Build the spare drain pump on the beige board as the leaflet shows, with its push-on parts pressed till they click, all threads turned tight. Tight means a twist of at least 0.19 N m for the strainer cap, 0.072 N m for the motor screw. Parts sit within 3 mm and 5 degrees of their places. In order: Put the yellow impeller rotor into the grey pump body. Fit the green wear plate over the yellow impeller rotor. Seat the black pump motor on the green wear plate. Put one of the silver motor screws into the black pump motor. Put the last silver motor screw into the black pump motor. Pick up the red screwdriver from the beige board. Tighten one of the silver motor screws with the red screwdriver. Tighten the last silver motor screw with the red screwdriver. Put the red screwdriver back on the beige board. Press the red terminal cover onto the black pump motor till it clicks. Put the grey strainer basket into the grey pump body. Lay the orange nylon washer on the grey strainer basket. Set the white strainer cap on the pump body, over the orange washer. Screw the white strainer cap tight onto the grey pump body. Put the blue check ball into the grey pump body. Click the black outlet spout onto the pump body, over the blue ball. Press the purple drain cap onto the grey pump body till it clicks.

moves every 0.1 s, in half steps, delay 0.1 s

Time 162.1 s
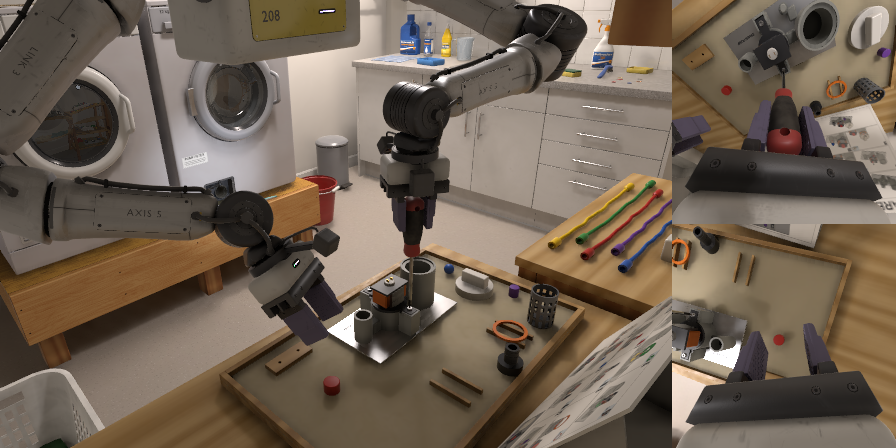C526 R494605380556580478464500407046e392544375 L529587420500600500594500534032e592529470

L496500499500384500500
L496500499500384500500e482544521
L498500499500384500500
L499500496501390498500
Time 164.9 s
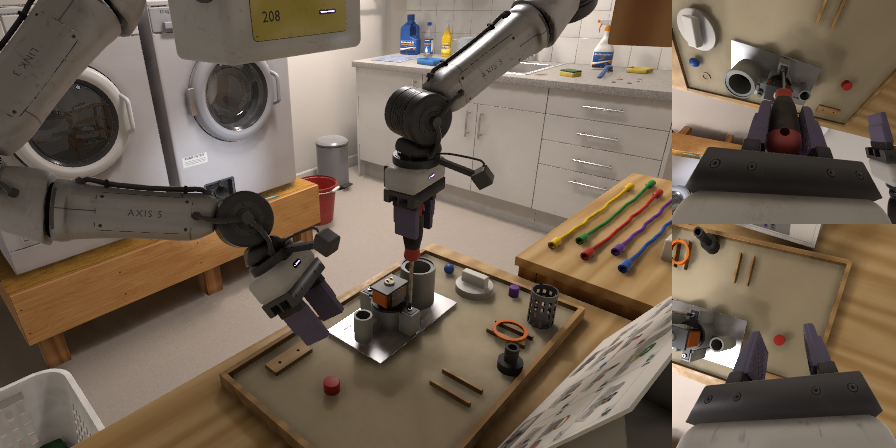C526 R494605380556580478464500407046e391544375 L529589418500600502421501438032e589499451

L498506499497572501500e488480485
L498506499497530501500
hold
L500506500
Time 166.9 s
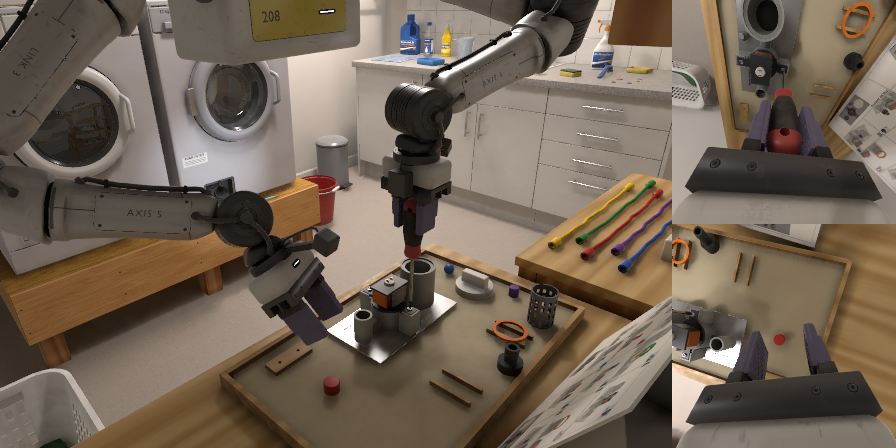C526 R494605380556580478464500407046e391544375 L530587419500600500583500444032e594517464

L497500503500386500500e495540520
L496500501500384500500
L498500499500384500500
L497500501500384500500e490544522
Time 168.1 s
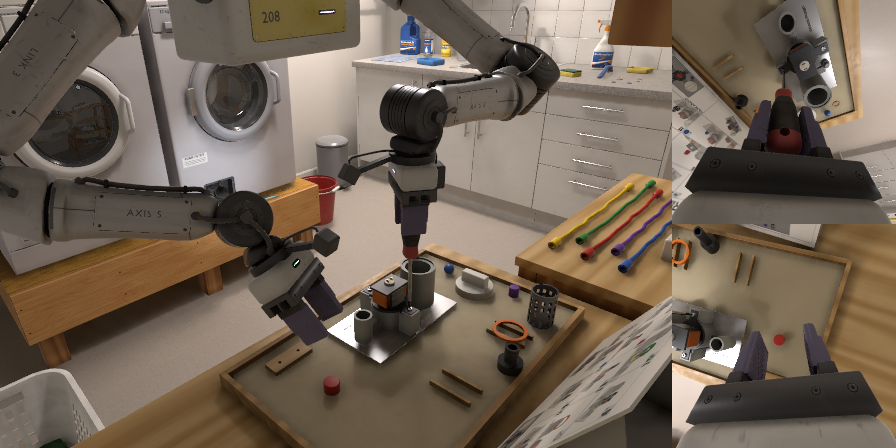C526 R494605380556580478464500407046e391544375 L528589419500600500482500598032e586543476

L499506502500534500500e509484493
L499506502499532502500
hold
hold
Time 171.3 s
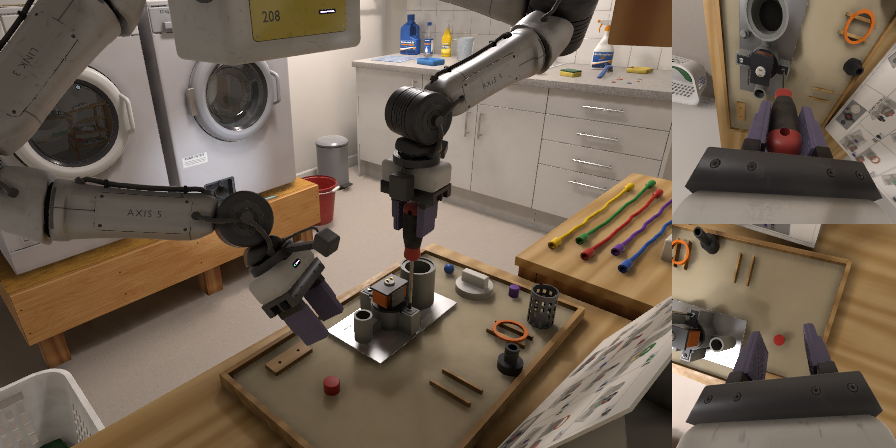C526 R494605380556580478464500407046e391544375 L530589419499600501564501423032e593512461

L499506497498580499500
L501506498498562499500
L501506498498542499500
L501506498498532499500
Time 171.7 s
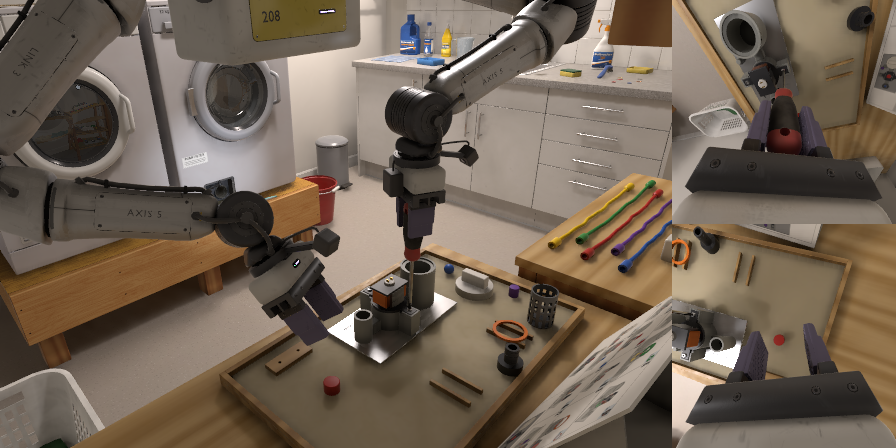C526 R494605380556580478464500407046e391544375 L530589419500600501521501402032e593509458

L501506498498532499500e497484490
L501506498497532501500
L500500500500494500500
hold
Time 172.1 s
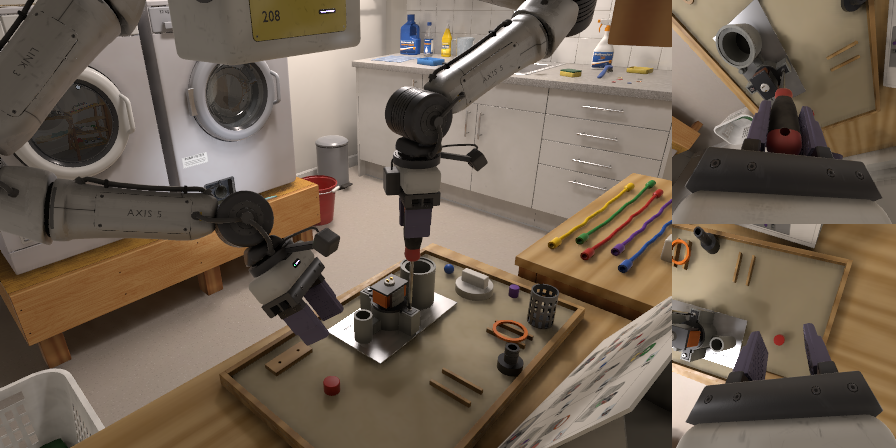C526 R494605380556580478464500407046e391544375 L530589419500600501503501400032e592507457

hold
hold
hold
L500502500500512500500
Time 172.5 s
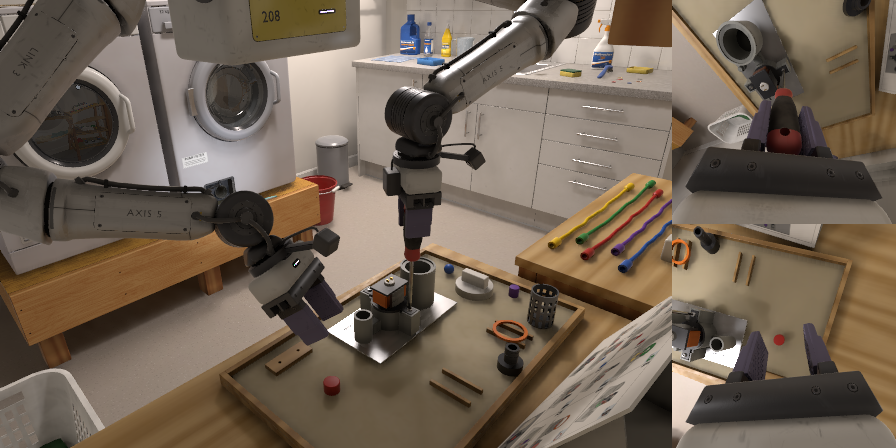C526 R494605380556580478464500407046e391544375 L530589419500600501511501401032e592507457

L500502500500524500500
L500502500500520500500
hold
hold
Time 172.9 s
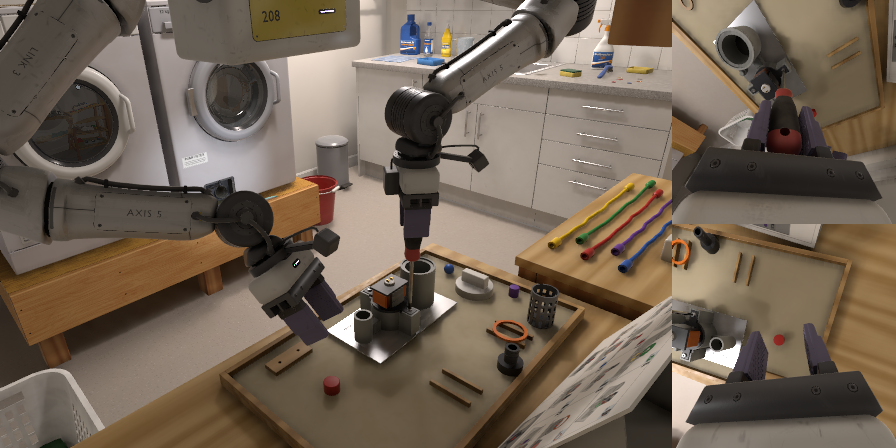C526 R494605380556580478464500407046e391544375 L530589419500600501501501400032e592506456

R519492507516512502500 L500500500500498500500
R540484514537526503500 L500498500500496500500
R559476519552536504500 L500494500500496500500
R565474521562542505500 L500488500499500502500
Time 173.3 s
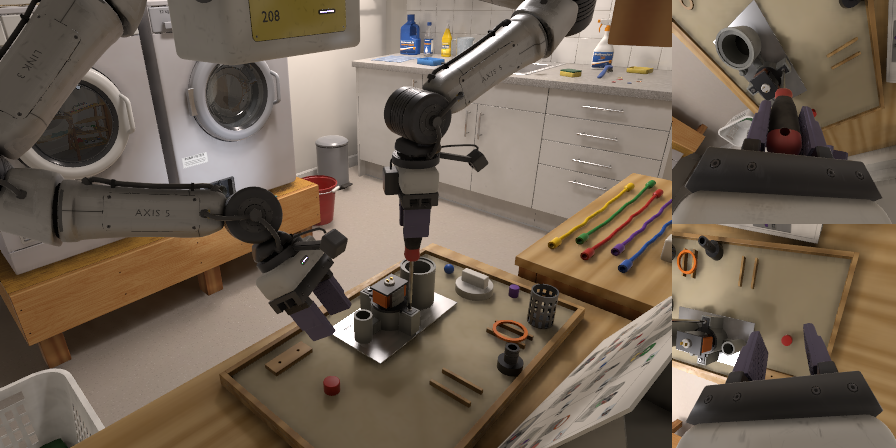C526 R498603381554583483456511411046e395546375 L529589419500600501502501400032e592506456

R570470523565546508500 L507482498493514502500
R574468524564548510500 L515480495487530502500
R574468524562548516500 L520488492482548502500
R572468524561548520500e587540512 L524498487476562502500
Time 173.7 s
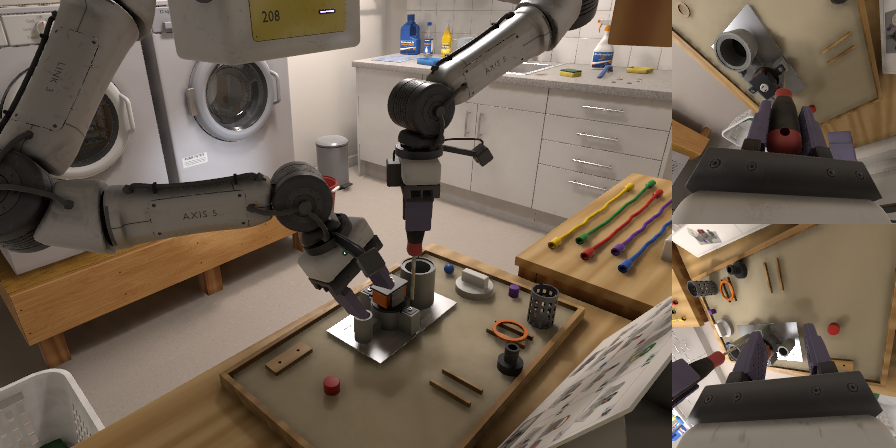C526 R514597387546588509427544448046e414555374 L531585418499600495488495401032e595502459

R572468524560548523500e589538517 L528502487471568503500
R572468526559548525500 L529502489471570503500
R570466523558548529500 L527500489471570498500
R570466523556546533500 L527502489467568492500
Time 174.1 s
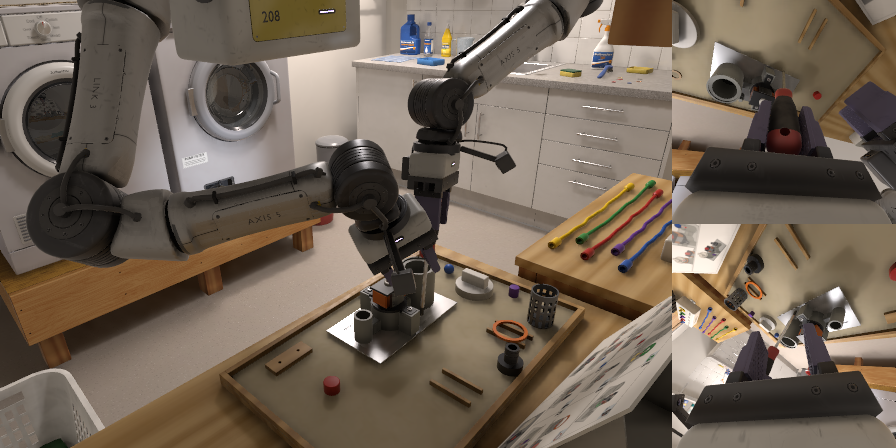C526 R529590392538586533409541497046e433562378 L537585415490597478443476422032e600498466

R568468522555544537500 L527502489465568490500
R567470522550540537500 L529500489464566487500
R553474517540532529500 L528500487463564485500
R536482513527524520500 L527502490462564482500
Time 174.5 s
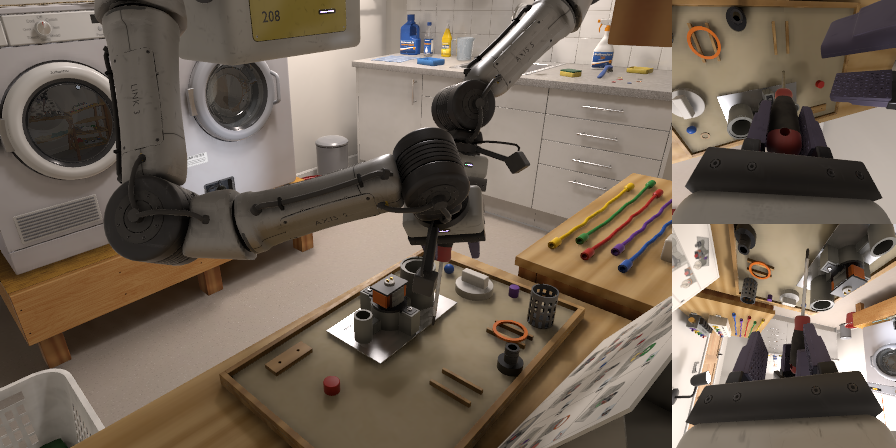C526 R544583397530578555407510536046e451563381 L543586413483590460412468466032e604496471

R517492506513512511500 L527502489461562480500
R508496503505504504500 L529500489460558475500
L527500490460554475500
L524500492462550476500
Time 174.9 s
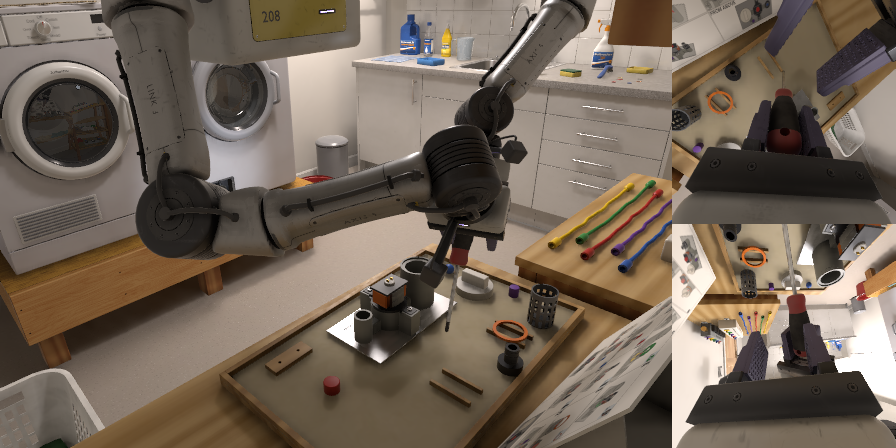C526 R547581398529575560410499544046e454563382 L548586411476581447403478510032e607496477

L520500492469540480500
R499502497 L513498494478528486500
L508498496487516493500
hold
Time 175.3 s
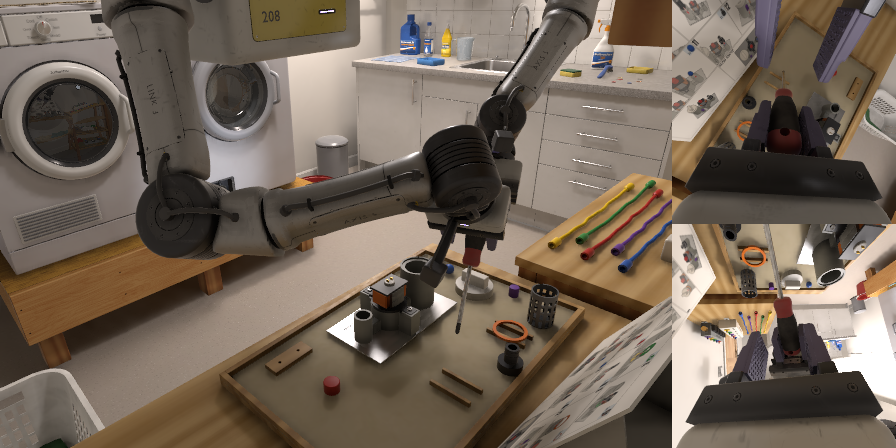C526 R547581398529575560410500544046e454563382 L552586409470571437410499543032e609500484

hold
L500500500
R501502503
R506516513
R512530526
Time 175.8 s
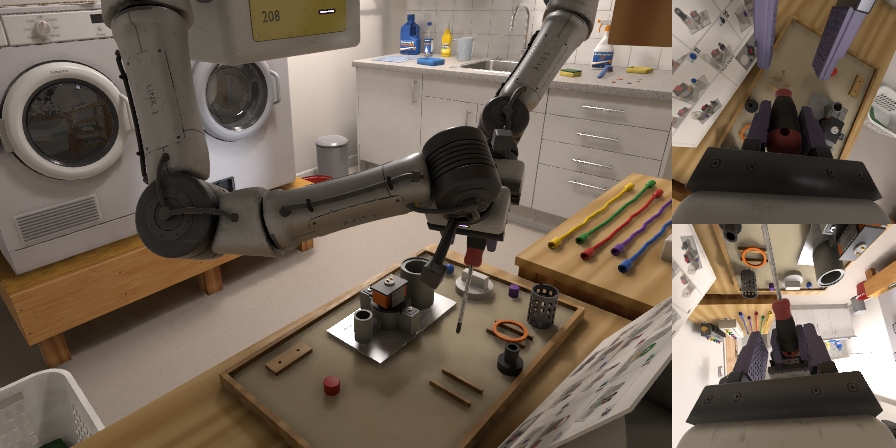C526 R547582398529575560410500544046e455563383 L552586409469571437410500544032e609500484

R515540535
R518542534
R515536529
R511528523 L500500500498500499500
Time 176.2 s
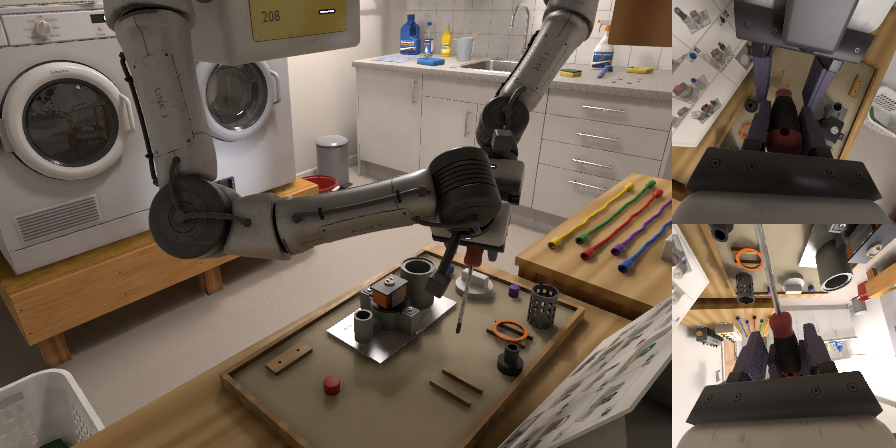C526 R551590405529575560410500544046e457566387 L553586409469571437410500544032e609500484

R506516513
hold
hold
hold
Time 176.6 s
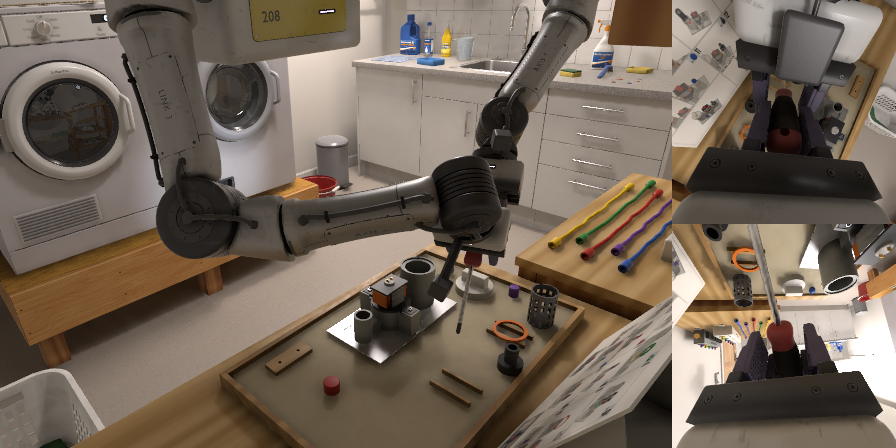C526 R551593407529575560410500544046e457567389 L552586409469571436410500544032e609501485

R498500499500500500460
R500500500500500500460
R500500500500500500460
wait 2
R500500500500500500463
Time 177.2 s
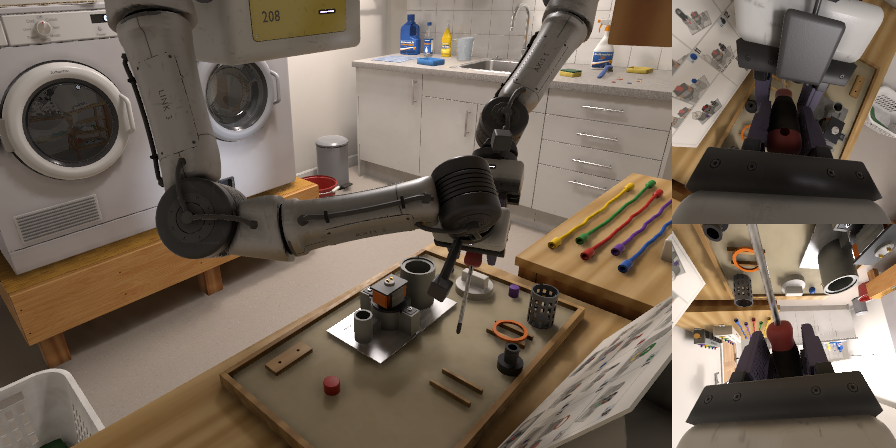C526 R551593407529575560410500544033e457567389 L552586409469571436410500544032e609501485

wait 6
L500500500500500500520
hold
hold
hold
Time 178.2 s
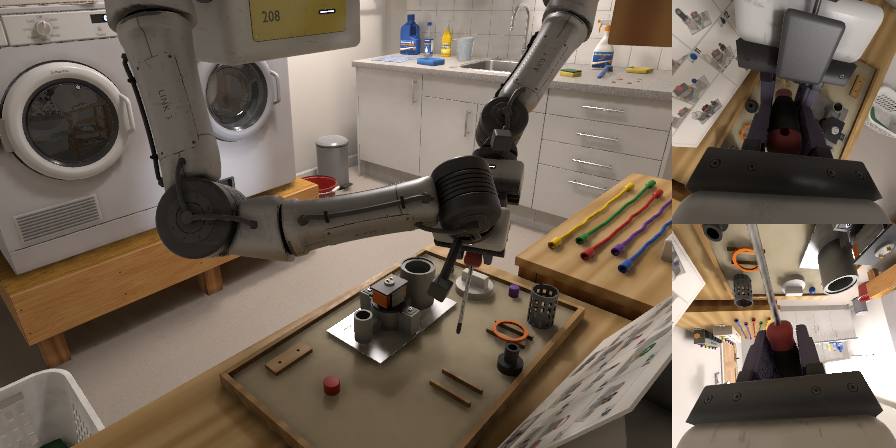C526 R551593407529575560410500544031e457567389 L552586409469571436410500544033e609501485

hold
hold
hold
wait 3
L508484513
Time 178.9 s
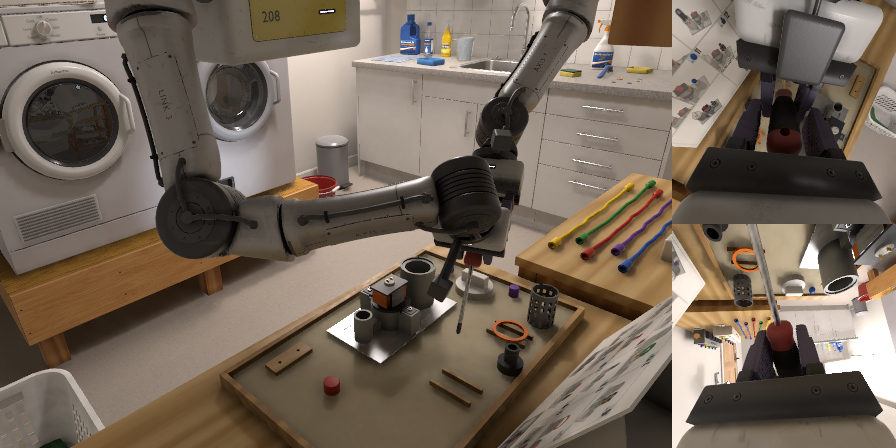C526 R551593407529575560410500544031e457567389 L552586409469571436410500544052e609501485

L515466529
L521454542
R497502497498498499500 L521454543500498500500
R476516485489488496500 L524478540502490501500
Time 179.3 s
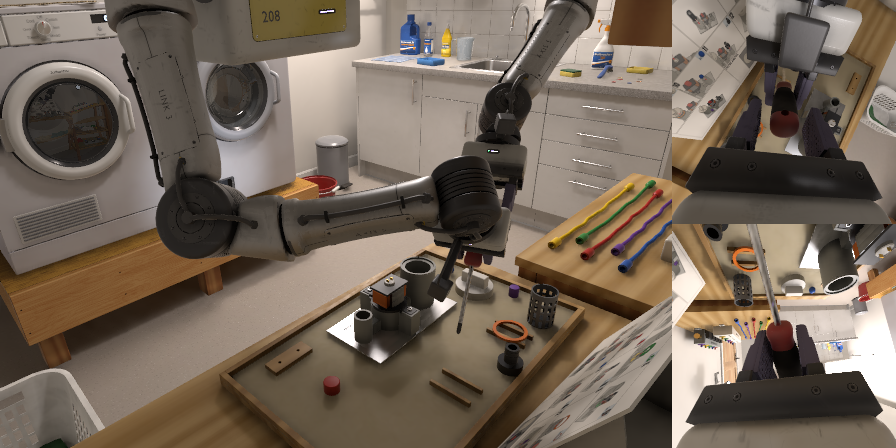C526 R551593407529575560410500544031e457567389 L555580415469571436410500544052e612495490

R451530470479476494500 L526506535504482499500
R429546455470466494500 L528528540506474500500
R419554448465460492500e436490471 L534534546506468500500
R413558446462456488500 L539536550506464500500e504554578
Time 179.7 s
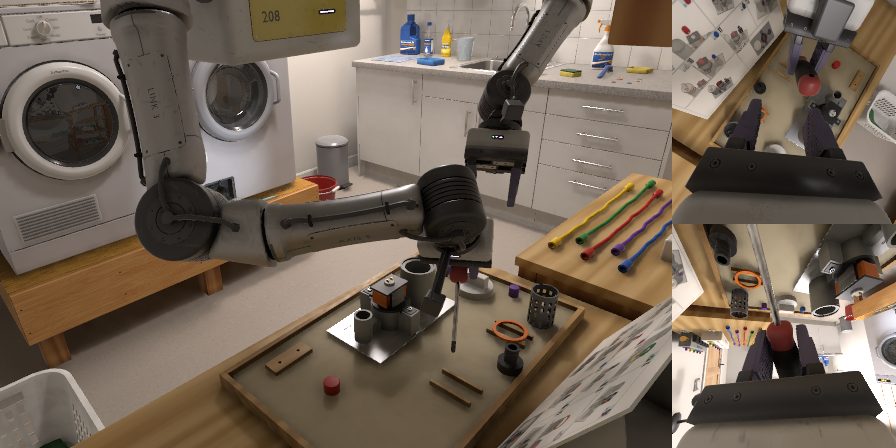C526 R540600400522583551404510526031e447565383 L562580424479573435405499530052e614496503

R412558443461456490500 L541534553506464500500e499554580
R410558442462456493500 L541536553506464500500
R412558443466454494500 L541534551507464498500
R412556443467452499500 L541536553507464498500
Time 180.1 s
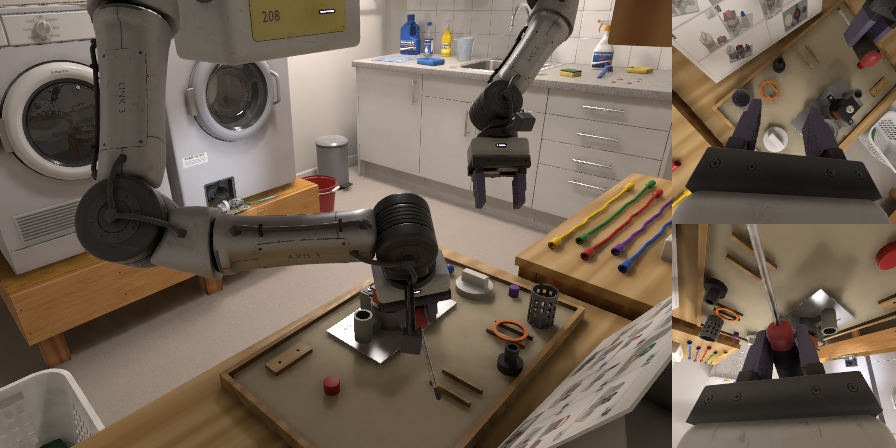C526 R522612388515593533402519489031e432561377 L570588435496576435400498504052e614506518

R412556443467450503500 L541534553507464498500
R412556443468450506500 L539534552506466500500
R414556444470450506500 L536530547504468499500
R419560448473454505500 L529524538504474499500
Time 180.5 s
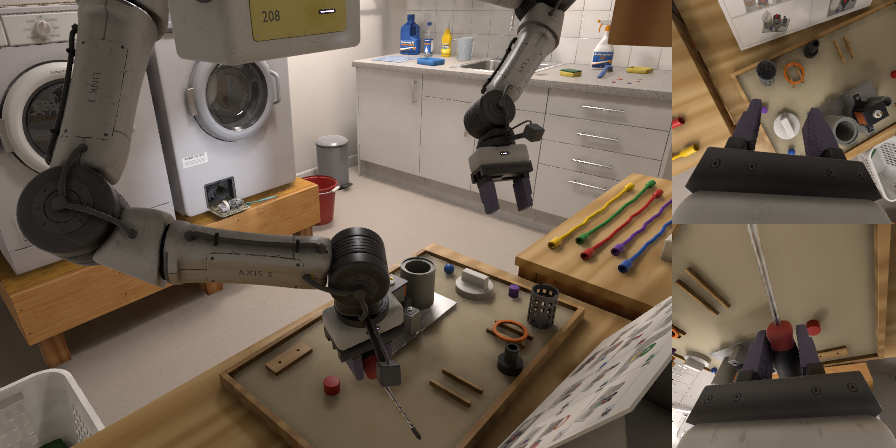C526 R503624376504599513413510452031e422555372 L578595446512579440402499478052e612511528

R431564454475460504500 L520518526503482499500
R457560472484476503500 L510508512503490499500
R483548488494490500500
R499528497498498499500 L500500500500500500500
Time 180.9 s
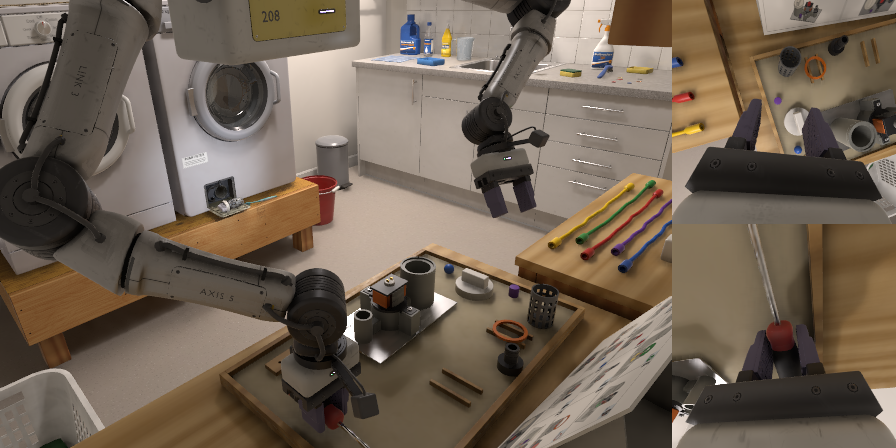C526 R491637368500600500427500431031e418555372 L582598451520580443406500467052e611512530

hold
hold
hold
R500498500500500500511
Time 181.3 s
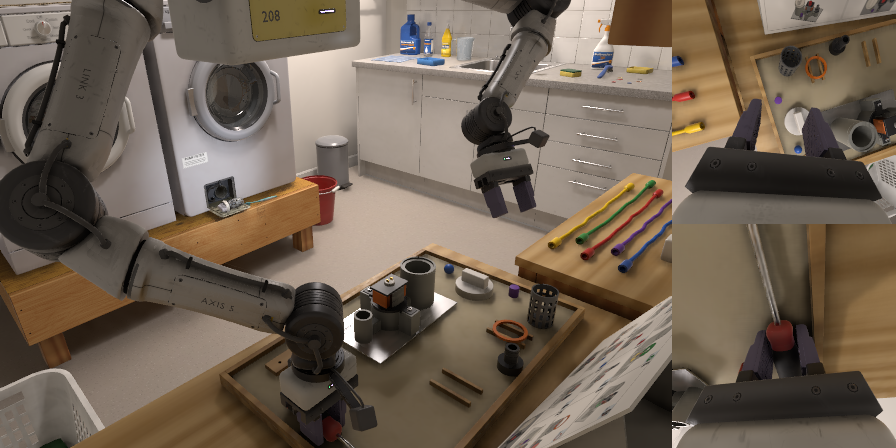C526 R491639368500600499427500431031e419555373 L582598451520580443405500467052e611512530

hold
hold
hold
hold
hold
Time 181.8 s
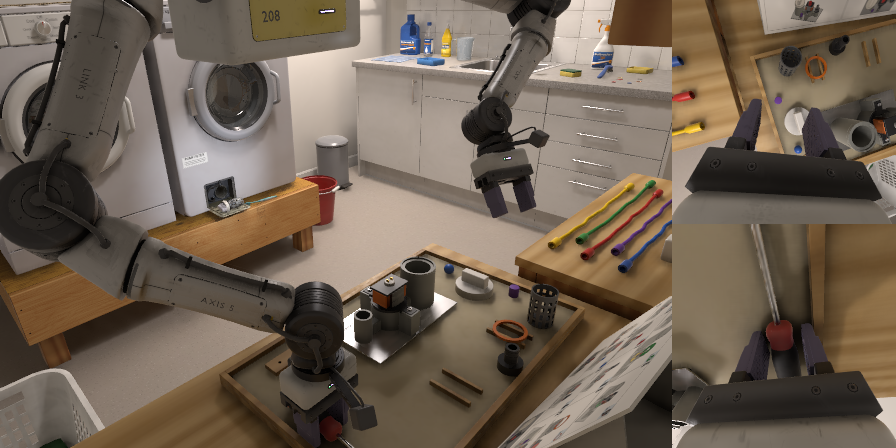C526 R491639368500600499427500431042e419555373 L582598451520580443405500467052e611512530

hold
R500476500
R502450501498498499500
R504436506494496492500
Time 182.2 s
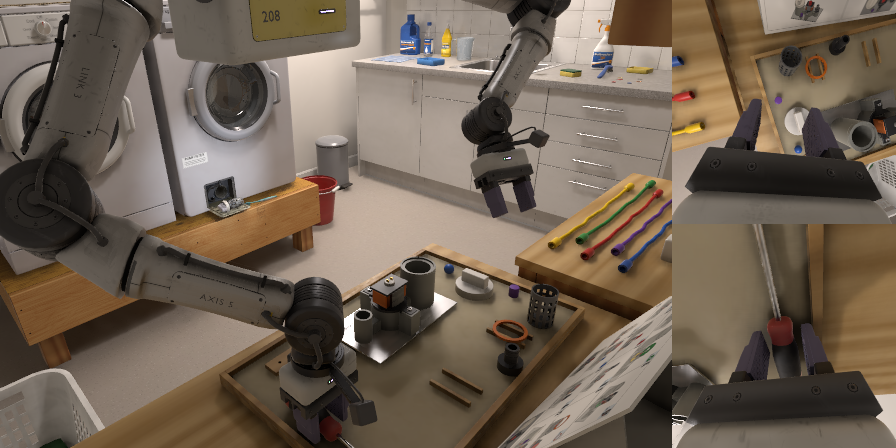C526 R491634368501600499428499431042e417553371 L582598451520580443405500467052e611512530

R505440517488492485500
R504464525484488479500e461494507 L500500500
R507488528481486476500
R506500530482486474500
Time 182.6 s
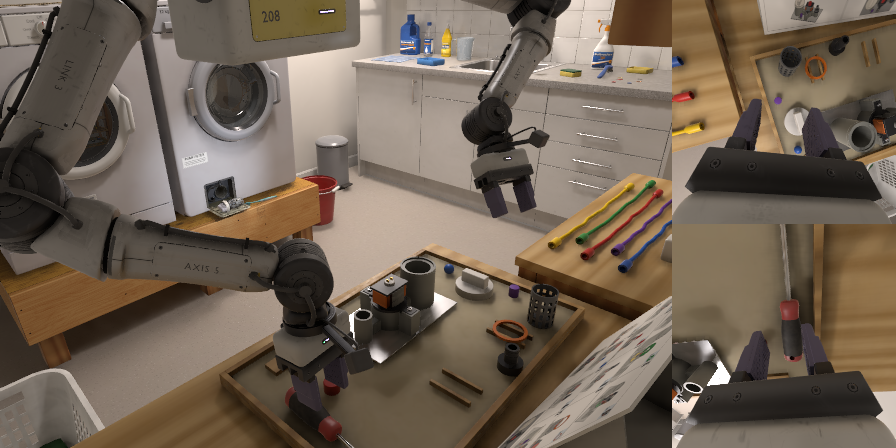C526 R493626372515598488433501425042e410551372 L582598451520580443405500467052e611512530

R506500530482486474500
R506498530480486474500
R508498531480486474500
R508498531480486474500
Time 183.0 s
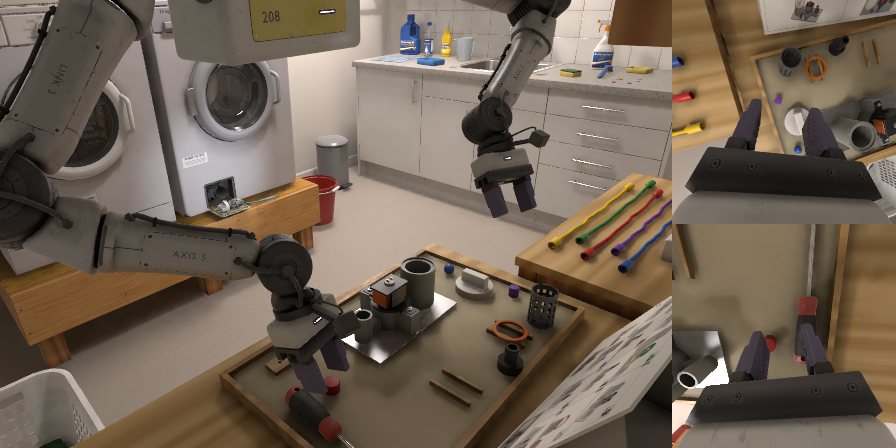C526 R494626378532592479441502420042e405552375 L582598451520580443405500467052e611512530

R507498528482486474500
R506496530482488474500
R506500525483488477500
R503512520488490485500
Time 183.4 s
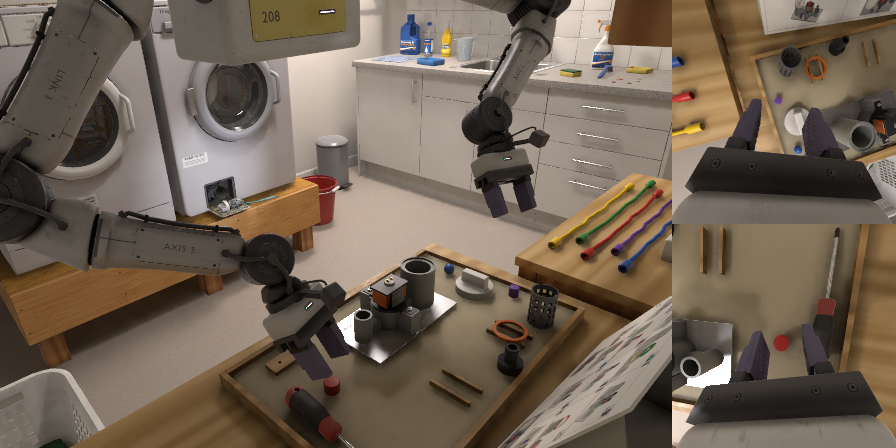C526 R495625384551581471449501414042e399554381 L582598451520580443405500467052e611512530

R503524510493494491500
R502518505
R499508502
hold
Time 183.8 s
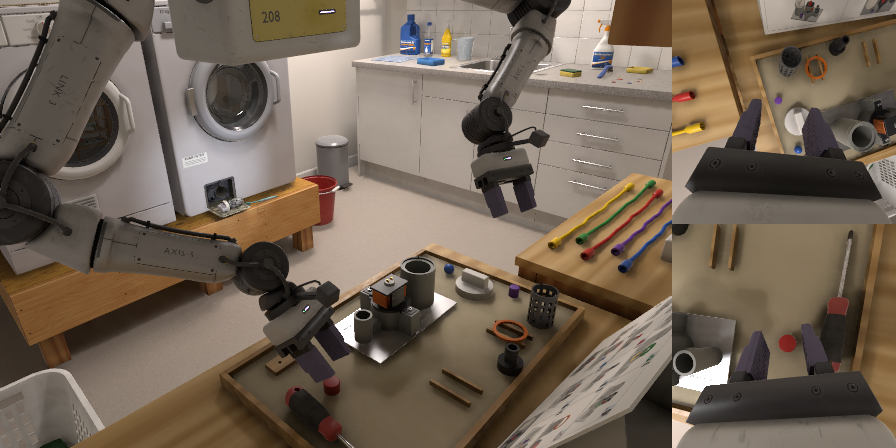C526 R496629386557576469452500412042e398557386 L582598451520580443405500467052e611512530

hold
R505518498
R508534496
R510538497
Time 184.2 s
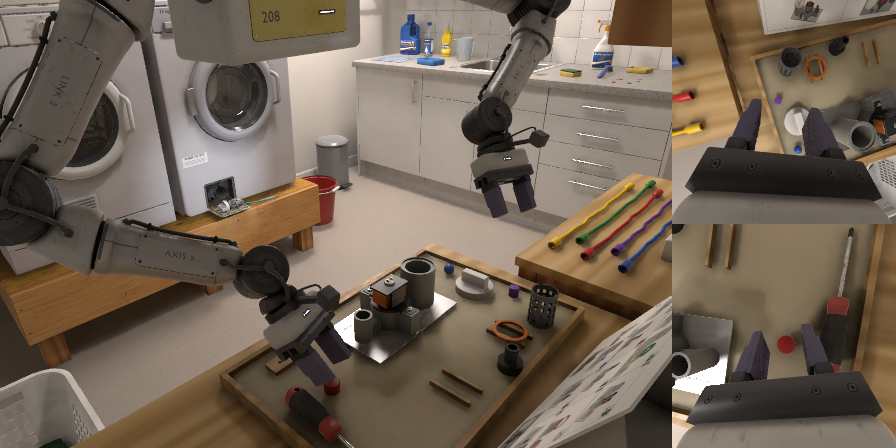C526 R497632386557576469452500412042e399559386 L582598451520580443405500467052e611512530

R508530496
R503518497
hold
hold
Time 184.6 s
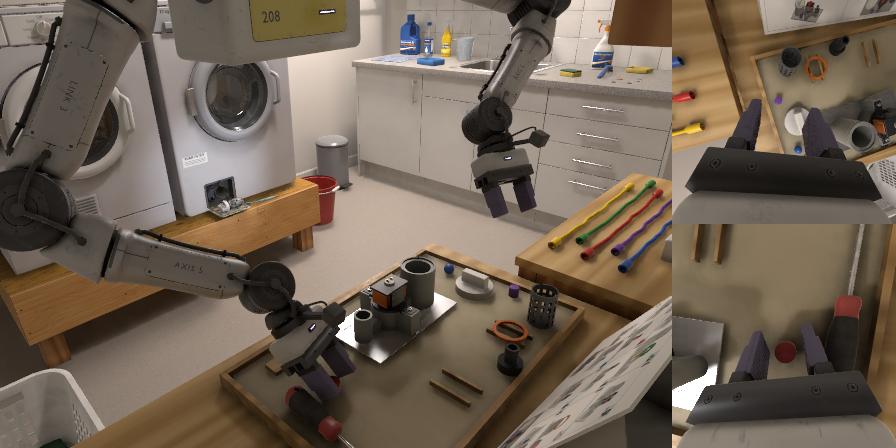C526 R497636385557576469452500412042e401560388 L582598451520580443405500467052e611512530

hold
R500500500500500500460
R500500500500500500460
R500500500500500500460
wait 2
R500500500500500500465
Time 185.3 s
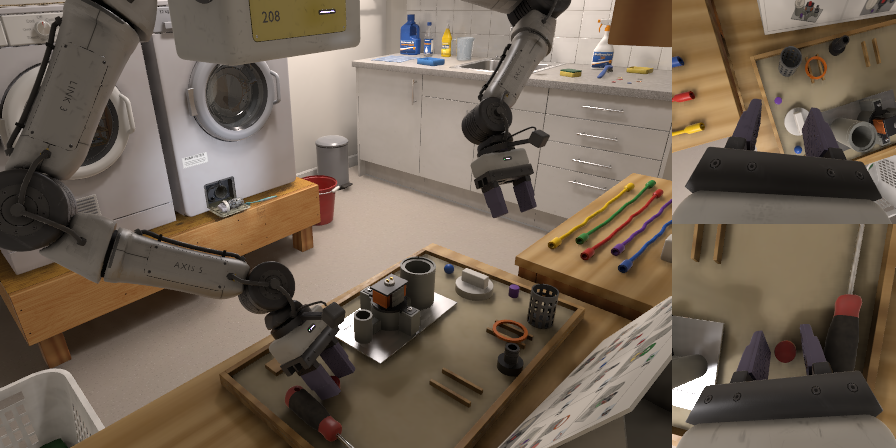C526 R497636385557577469452500412035e401560388 L582598451520580443405500467052e611512530

hold
hold
hold
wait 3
R506478508
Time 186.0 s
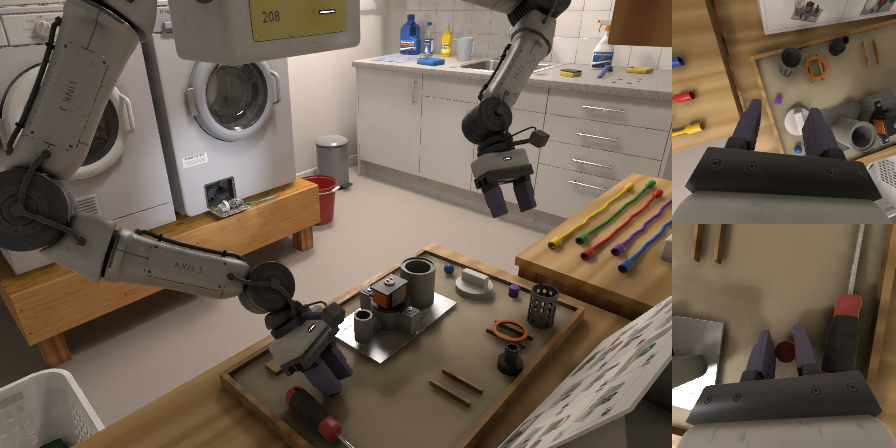C526 R497636385556576469452500412025e401560388 L582598451520580443405500467052e611512530

R512456519500502500500
R528448540
R542452562500502500500
R550454573500502500500
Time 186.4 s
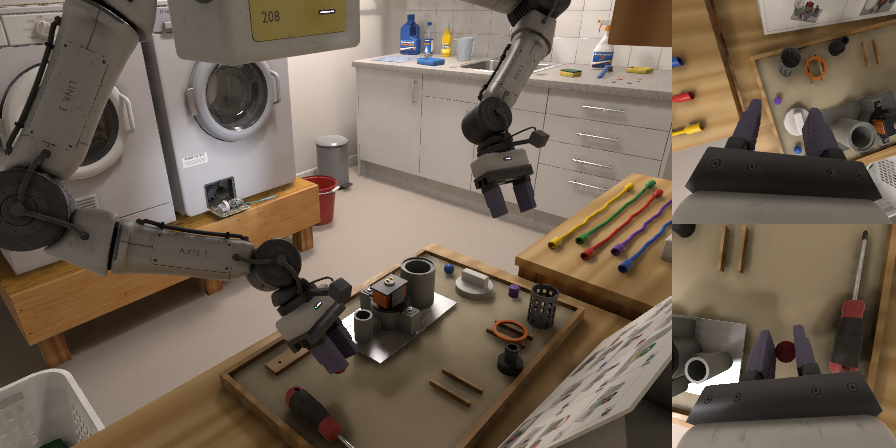C526 R503627393556577469451500413025e403562388 L582598451520580443405500467052e611512530

R550454573500502500500e535536538
R550454573500502500500
R550454575500502500500
R550454573500502500500
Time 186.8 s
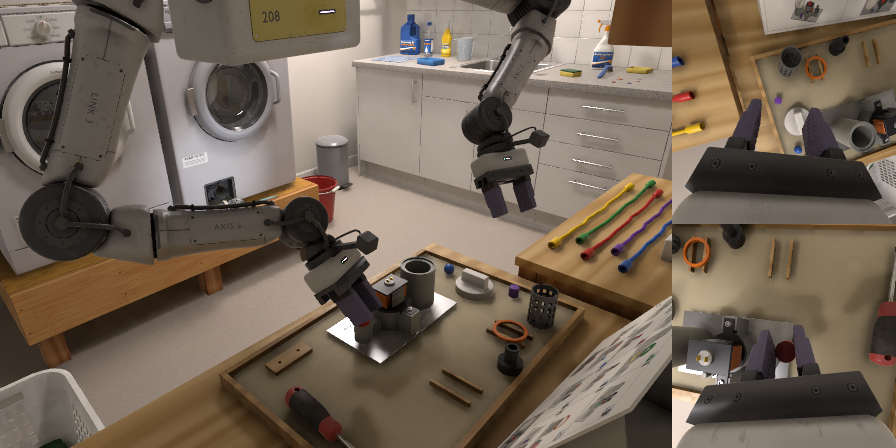C526 R513617409555577468450500413025e411569397 L582598451520580443405500467052e611512530

R548456573500502500500
R545458569500502500500
R540466561500502500500
R526494539
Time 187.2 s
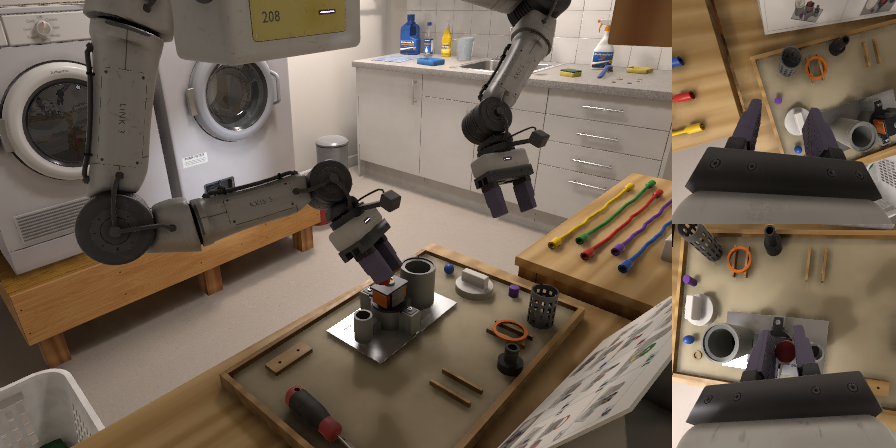C526 R522608423555577467449500414025e422575406 L582598451520580443405500467052e611512530

R513520517
R502522505
hold
hold
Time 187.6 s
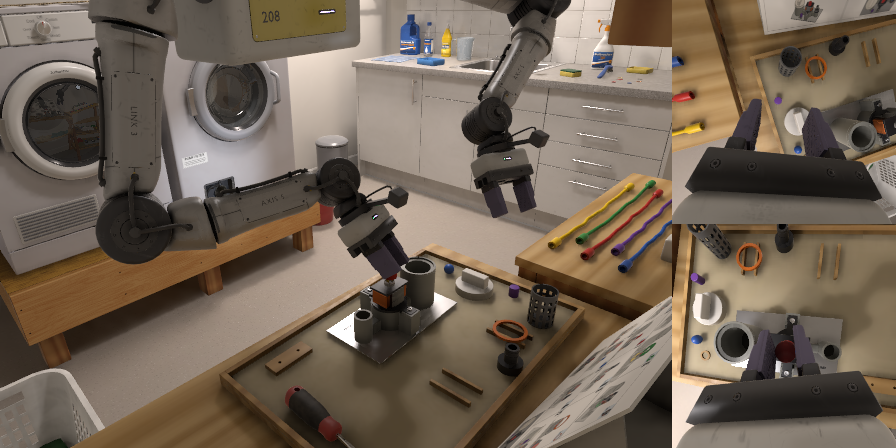C526 R524611426555577467448500414025e424576408 L582598451520580443405500467052e611512530

hold
R498506499
R498514499
R498516499
R498514499
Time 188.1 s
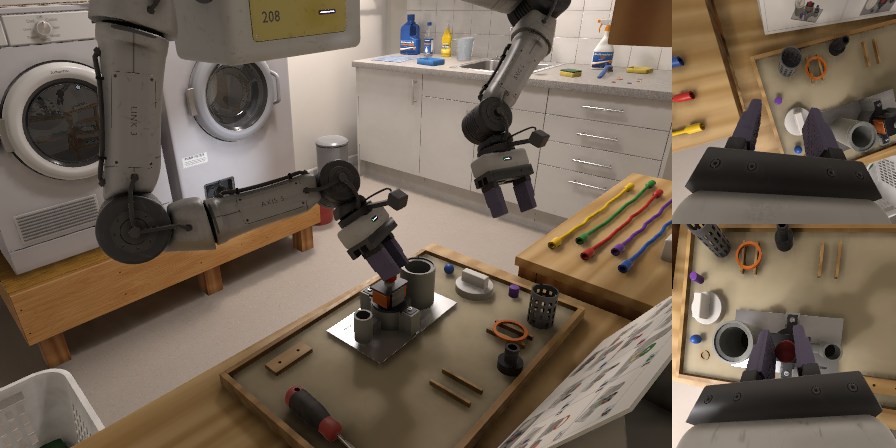C526 R524613426555577467448500414025e424576408 L582598451520580443405500467052e611512530

R500514500
R500516500
R499516502
R497522501
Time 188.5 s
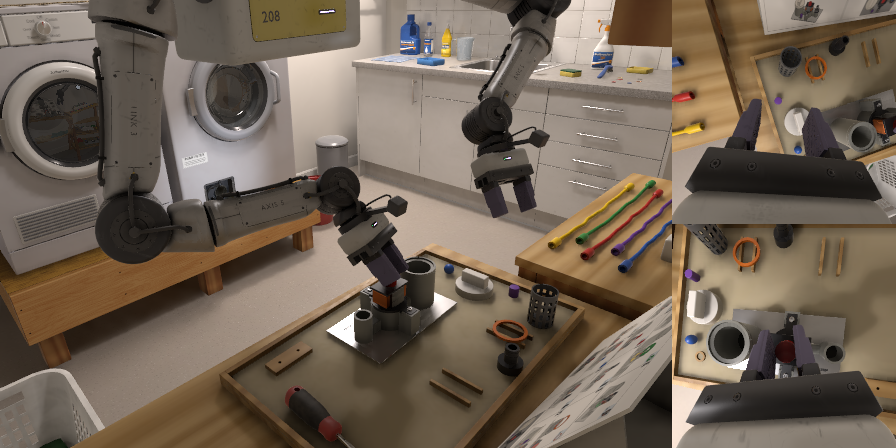C526 R524615425555576467448500414025e424576408 L582598451520580443405500467052e611512530

hold
hold
R498516499
R498510499
R498504499501502503500
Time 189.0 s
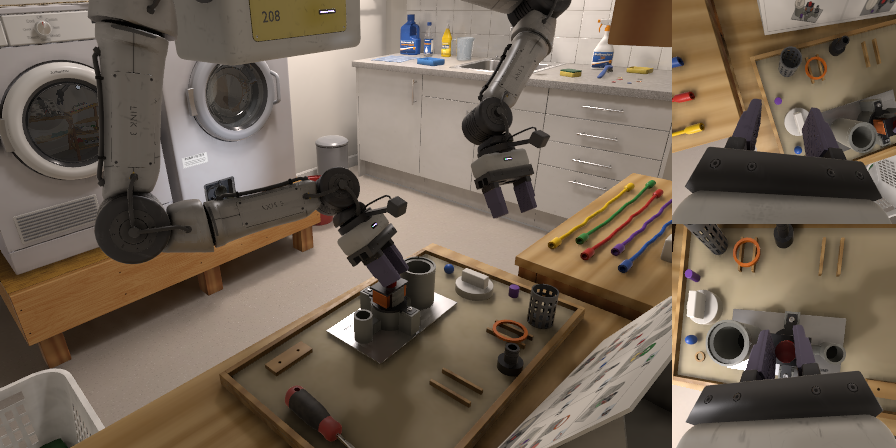C526 R524615425555576467449500414025e423576408 L582598451520580443405500467052e611512530

R500498500
hold
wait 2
R498498499500500500510
R498498499500500500509
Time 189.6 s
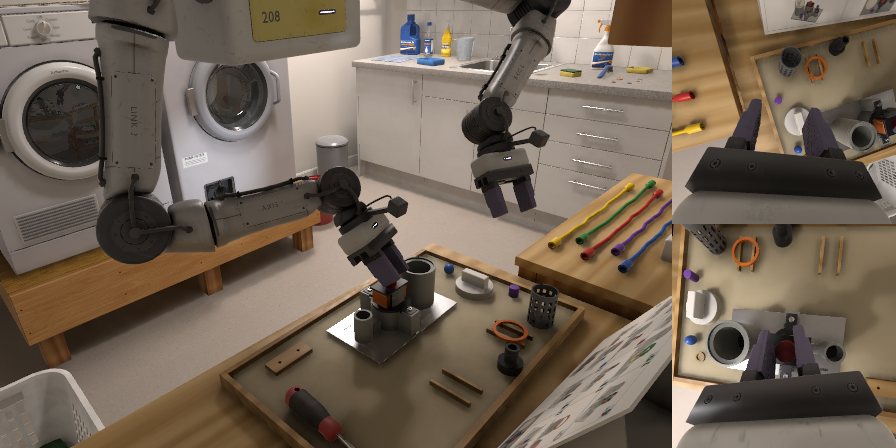C526 R524615425555577467448500415025e424576408 L582598451520580443405500467052e611512530

hold
hold
R500500500
hold
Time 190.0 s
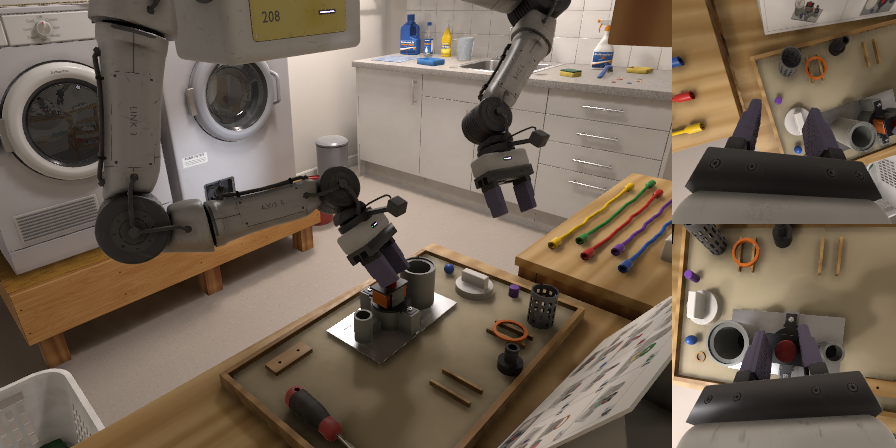C526 R524615425555577466448500415034e424576408 L582598451520580443405500467052e611512530

hold
hold
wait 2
R496472494501496503500 L506514477498496499509
R487448483501494503500 L514528450498494499500
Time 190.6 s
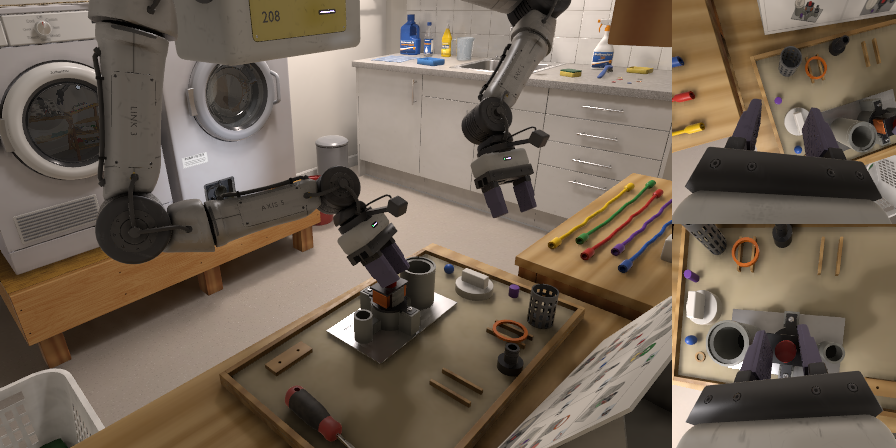C526 R524613425554577467449500414034e424576407 L582599450520580443406500466052e611513529

R468454448501492503500e462476450 L517540423496492499500
R449476422501490503500 L520546414496490499500
R438490406501490503500 L521550412496490499500
R439496404499490502500 L521546416494490498500
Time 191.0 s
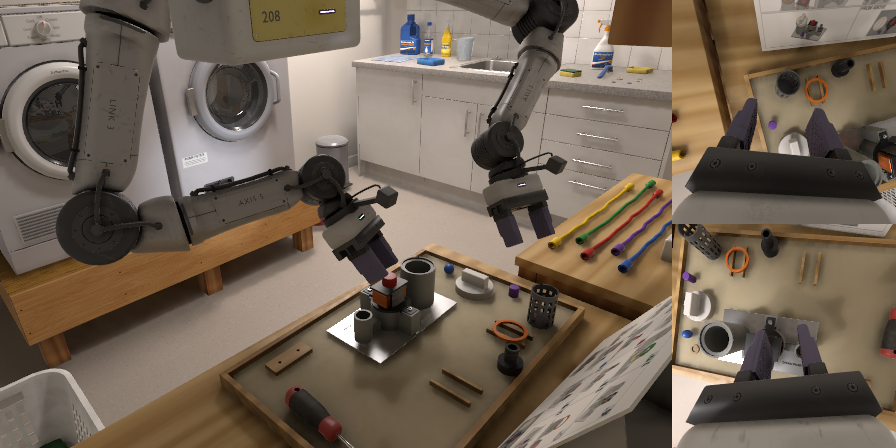C526 R516606414555578471454500411034e417571398 L586607435524578442408500461061e610519517

R440498406501492503500 L517538436496492499500
R437498408501492503500 L510526455498494499500
R439496408502490501500 L507512475
R444498414502490501500
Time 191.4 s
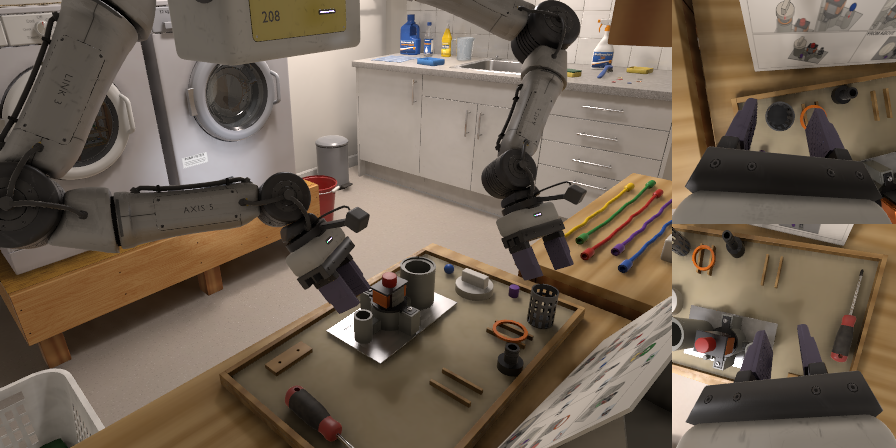C526 R502605391556579476461500408034e399552378 L589614422528577442410499456061e606526504

R455498431501494503500
R469500451499496502500 L501500503
R483500475
R494500492
